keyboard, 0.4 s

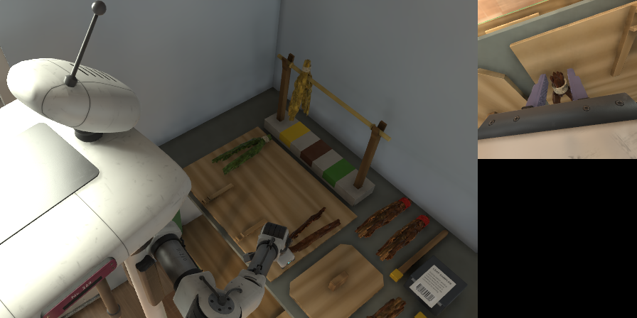R 146 1258 676, 14 95 27, -60 -14 79, 36. Base. Camera 1289, 2 77 64, 100 -2 0

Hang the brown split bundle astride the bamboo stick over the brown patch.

> f2 x21
